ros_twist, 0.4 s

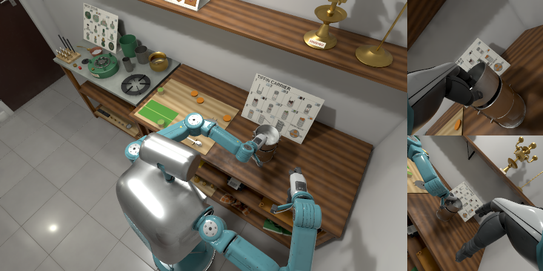R 381 -360 417, 23 13 -97, 84 48 26, 96, tips 15 -12 123, 21 106 124, 4 106 125. L 594 -104 184, 37 8 -93, -92 -9 -37, 0, tips 16 -40 123, 21 -52 125, 5 -52 125. Base. Camera -68 -402 1296, 37 42 -83, 70 -71 -5

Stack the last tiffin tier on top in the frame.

right_twist: {linear: {x: 0.000, y: 0.000, z: 0.000}, angular: {x: 0.00, y: 0.00, z: 0.00}}
right_gripper: {position: 0.096}
right_thumb: {thumb_x: 0.000, thumb_y: 0.000, thumb_z: 0.000}
right_index: {index_x: 0.000, index_y: 0.000, index_z: 0.000}
right_middle: {middle_x: 0.000, middle_y: 0.000, middle_z: 0.000}
left_twist: {linear: {x: -0.001, y: 0.001, z: -0.018}, angular: {x: -0.07, y: 0.01, z: 0.03}}
left_gripper: {position: 0.000}
left_thumb: {thumb_x: 0.000, thumb_y: 0.000, thumb_z: 0.000}
left_index: {index_x: 0.000, index_y: 0.000, index_z: 0.000}
left_middle: {middle_x: 0.000, middle_y: 0.000, middle_z: 0.000}
cmd_vel: {linear: {x: 0.000, y: 0.000}, angular: {z: 0.000}}
